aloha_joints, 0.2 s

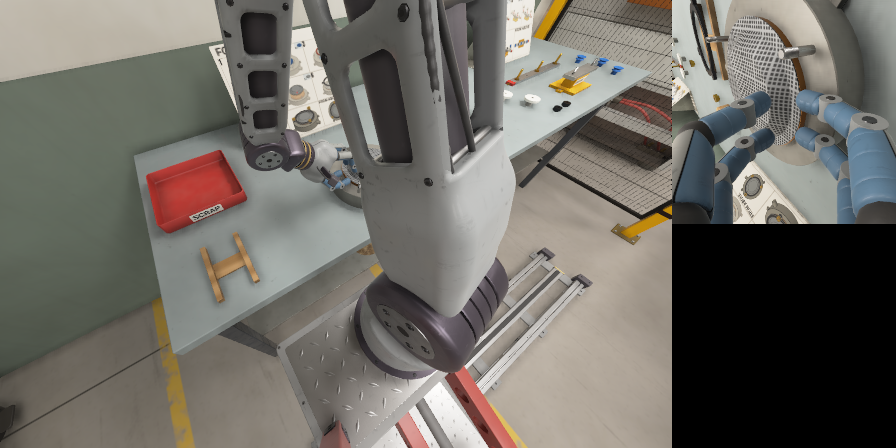R joints -11 22 139 -67 54 -23, 654 -121 84, 4 -75 -66, -2 66 -75, 20, tips 18 -18 147, 18 18 147, -18 18 147, -18 -17 146. Torso joints 380. Base. Camera 283 151 491, 48 -31 -82, -54 -84 0
[-0.193, 0.378, 2.422, -1.169, 0.948, -0.404, 0.16, 0.018, -0.018, 0.147, 0.018, 0.018, 0.147, -0.018, 0.018, 0.147, -0.018, -0.017, 0.146, 0.380, 0.000, 0.000, 0.000]

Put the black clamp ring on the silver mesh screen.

[-0.193, 0.375, 2.421, -1.162, 0.946, -0.414, 0.24, 0.018, -0.023, 0.147, 0.018, 0.023, 0.146, -0.018, 0.023, 0.147, -0.018, -0.025, 0.147, 0.380, 0.000, 0.000, 0.000]
